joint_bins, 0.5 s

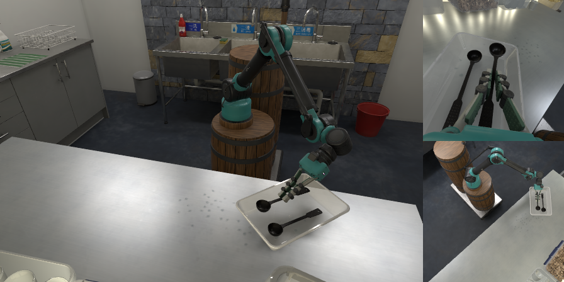R joints -41 43 128 124 -87 87, 899 285 74, 59 -58 -56, -70 -71 1, 9. Camera 1651 273 770, -80 -26 -55, -29 96 -3

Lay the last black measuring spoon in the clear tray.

128 139 143 128 129 128 13
